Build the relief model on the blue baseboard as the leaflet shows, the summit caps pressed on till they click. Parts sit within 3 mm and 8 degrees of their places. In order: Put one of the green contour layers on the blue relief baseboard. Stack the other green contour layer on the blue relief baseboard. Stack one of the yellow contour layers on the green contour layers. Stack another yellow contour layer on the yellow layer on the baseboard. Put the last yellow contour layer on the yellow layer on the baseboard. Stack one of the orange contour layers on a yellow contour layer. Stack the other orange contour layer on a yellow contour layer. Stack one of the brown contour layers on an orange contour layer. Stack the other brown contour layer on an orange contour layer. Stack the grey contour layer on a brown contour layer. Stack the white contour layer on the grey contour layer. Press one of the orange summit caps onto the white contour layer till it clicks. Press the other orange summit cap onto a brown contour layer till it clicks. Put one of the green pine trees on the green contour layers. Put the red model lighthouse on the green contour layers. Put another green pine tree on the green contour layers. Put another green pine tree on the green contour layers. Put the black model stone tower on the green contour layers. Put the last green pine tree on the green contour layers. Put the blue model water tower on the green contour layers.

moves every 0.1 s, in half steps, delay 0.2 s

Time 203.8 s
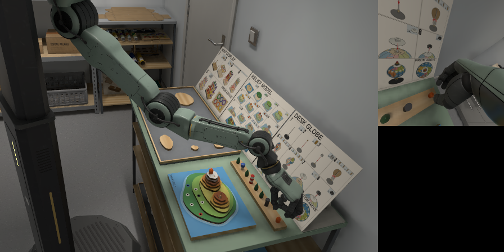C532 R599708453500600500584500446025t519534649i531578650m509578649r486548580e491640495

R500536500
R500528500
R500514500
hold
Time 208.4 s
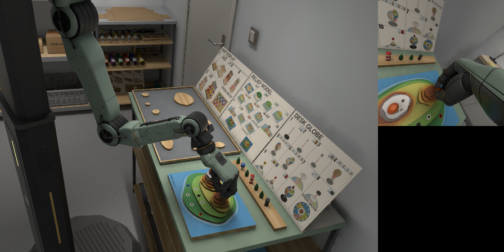C532 R546699463500600500584500446006t520544648i531568649m508570649r486551568e445674508

R500512500
R500512500
R500514500
R500512500
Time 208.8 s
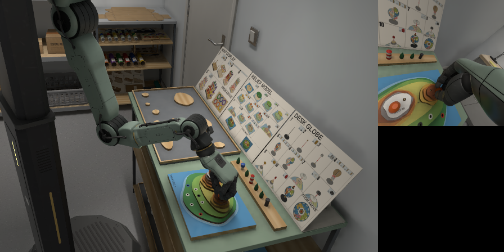C532 R546701463500600500584500446006t520544648i531568649m508570649r486551568e444674508

R498512498
R498514498
R500516498
R498518498
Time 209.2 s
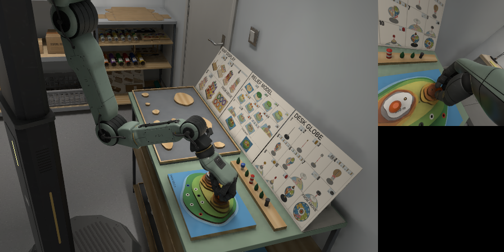C532 R546703464501600500584499447006t520544648i531568649m508569649r486551568e444675509

hold
hold
Rt501521493m500491496r500501500
hold
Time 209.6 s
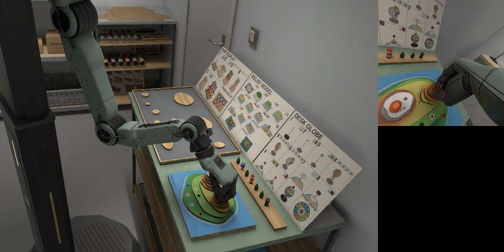C532 R546703464501600500584499447006t520543648i531567649m508569649r486551568e444675509

hold
R498512498t500511496i499495498m500495498
R498510498t500501500i500499500m499500500r500499500
R498508498t500499500i500501500
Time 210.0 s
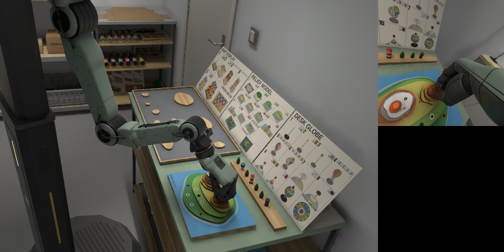C532 R546703464501600500584499446006t520543648i531568649m508569649r486552568e444675509

R498506498m500501500
Ri500501500
R498504500t500499500i500501500m500502500
Rt499495500i500505500m500506500r500500501
R500502500t499492500i500508500m500508501r500499506
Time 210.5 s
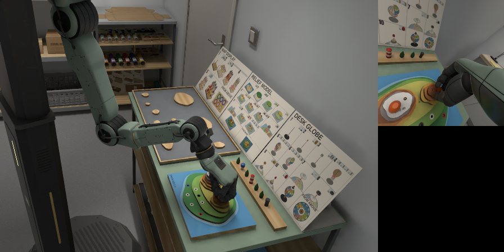C532 R546703463500600500584500446010t520541648i531570649m508570649r486551568e444675509

R500492500t499492500i499508500m500505501r500498507
R500480500t499493500i499504500r500498508
R500470500t500499500r500499506
R500468500t500501500i500499500
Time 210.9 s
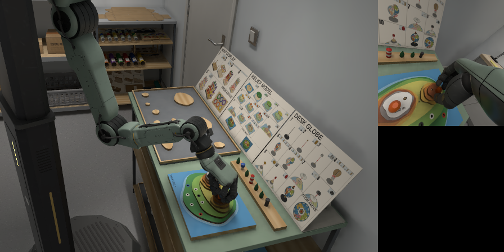C532 R546702463500600500584500446025t519534648i531578649m508577650r486549574e444674508

R500480500
Rt500501500r500500501
hold
hold
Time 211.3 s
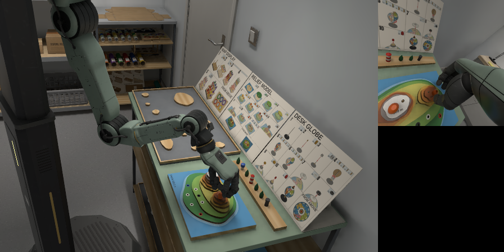C532 R546697463500600500584500446024t519534648i530578649m508577650r486548579e446674508

hold
Ri500500501
Rt500496501i500507502m500496497
Rt500481503i497523503m499483483
Rt500465502i493536501m499476462
Rt501462498i494535497m500485454
Rt501473496i493523495m501494462
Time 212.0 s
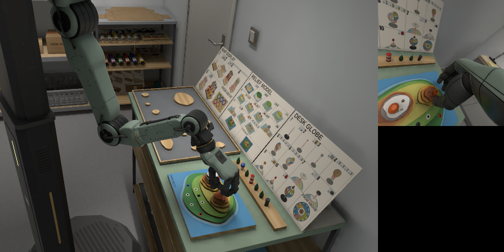C532 R546697463500600500584500446047t519514652i527602653m507558629r486548579e446674508

Ri495511497m501500481
Rm501499492
hold
R502498500t500505501i500499500
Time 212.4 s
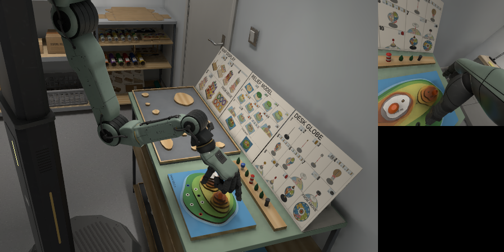C532 R546697463500600500584500446082t520488648i520625649m508553591r486548579e446674508

R515494507t500509501i500497501
R532492514t500511501i500495501
R551500522498500498500t499510500i499493500
R564510526t499510500i499491500
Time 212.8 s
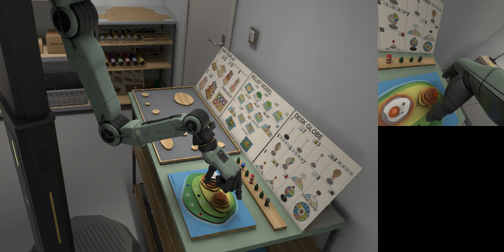C532 R549696465500600500584500446070t520497649i520619650m508552590r486548579e449673508

R575518532498500498500t500510500i500491500
R585520536t500511500i500490500
R589522537499500496500t500510500i500490500
R587522537497500495500t500509500i500491500
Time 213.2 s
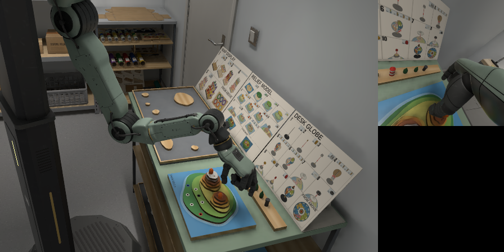C532 R566699472501600499584499446051t520510649i519606650m508552590r486548579e459669508

R577520535497500495500t500509500i500491500
R568516529t500509500i500490500
R555512522499500496500t500509500i500489500
R543510518t500509500i500489500
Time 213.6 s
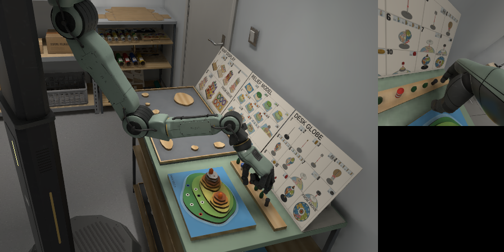C532 R583704479502600498584497446033t519521649i519594650m508552590r486548579e471662510

R524506511t500510500i501489500
Rt500504500
Rt500504500i501495500
Rt500503499i500495499
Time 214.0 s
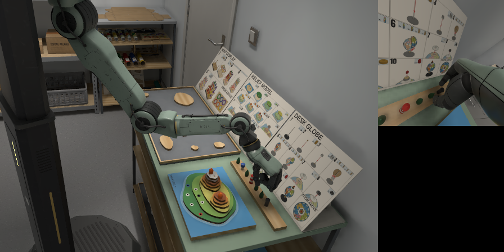C532 R589705482504600497584495446015t519532649i520580651m508552590r486548579e475659511

Rt501509498i501490498m500500497r500500498
Rt500501500i500500499m499500500r501500500
Ri500503500r500500501
Ri499505501
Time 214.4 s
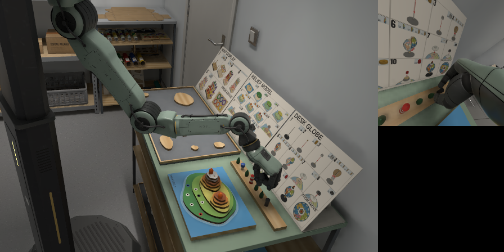C532 R589705482504600497584495446006t520538648i521573649m508552588r486548578e475659511

hold
hold
R498516502
R498532502
R498540502
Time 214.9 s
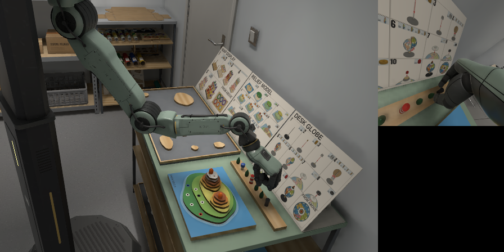C532 R589705482504600497584495446011t519535649i521578650m507552590r486548580e475660511

R500538502
R500534502
R500526500
R498514500
